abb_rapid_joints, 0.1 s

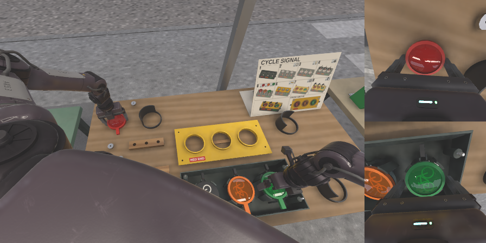R joints 86 50 -121 109 -58 -13 -70, 388 -228 88, 0 -1 -100, 58 -81 0, 110. L joints 72 74 -122 71 -41 9 -42, 356 565 14, 0 0 -100, 70 -71 0, 99. Torso joints 845. Base. Camera 116 34 742, 47 25 -85, 47 -88 0
T_ROB_R: MoveAbsJ [86.2,50.4,-121.1,109.0,-58.3,-13.1,-69.9], vmax, fine, tool0;
T_ROB_R: g_MoveTo 110.0;
T_ROB_L: MoveAbsJ [72.3,74.1,-121.9,71.5,-41.4,9.3,-42.5], vmax, fine, tool0;
T_ROB_L: g_MoveTo 99.1;
Set_torso [845.2];
Set_base [0.0,0.0,0.0];

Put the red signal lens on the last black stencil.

T_ROB_R: MoveAbsJ [87.8,51.5,-120.3,111.0,-60.3,-12.5,-68.9], vmax, fine, tool0;
T_ROB_L: MoveAbsJ [74.8,76.8,-121.1,74.7,-44.4,7.7,-43.4], vmax, fine, tool0;
T_ROB_L: g_MoveTo 93.2;
